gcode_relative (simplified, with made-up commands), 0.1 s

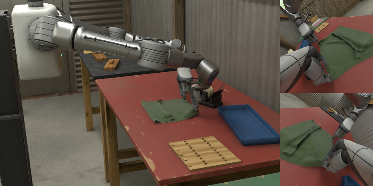R 714 -117 35, 0 0 -100, 7 100 0, 0, tips 18 44 133, 19 58 134, 7 49 68, -11 47 60. L 730 98 31, 0 0 -100, 7 100 0, 19, tips 15 -26 134, 16 -75 135, 6 -47 80, -11 -44 71. Base. Camera 49 -1749 680, 23 92 -31, 97 -25 -4

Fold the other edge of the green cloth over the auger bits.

T2 G91 G1 X0.4 Y-0.2 Z-4.1 A0.0 B0.0 C0.0 S17.4
T2 M100 (thumb) 0.5 1.0 0.2
